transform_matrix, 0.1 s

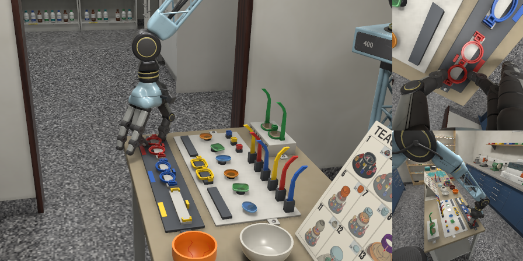R 800 -262 26, -2 9 -100, 97 23 0, 42, tips 0 -34 175, 30 106 172, 0 31 177, -30 98 176. Base. Camera 1350 908 630, -47 -78 -41, -86 50 3
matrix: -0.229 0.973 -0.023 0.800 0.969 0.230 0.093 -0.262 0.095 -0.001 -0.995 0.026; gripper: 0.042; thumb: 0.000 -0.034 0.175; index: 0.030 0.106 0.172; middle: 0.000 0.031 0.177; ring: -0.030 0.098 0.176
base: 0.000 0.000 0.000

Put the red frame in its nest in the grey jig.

matrix: -0.229 0.973 -0.022 0.800 0.969 0.230 0.093 -0.262 0.095 0.000 -0.995 0.025; thumb: 0.000 -0.035 0.175; index: 0.030 0.108 0.171; middle: 0.000 0.031 0.176
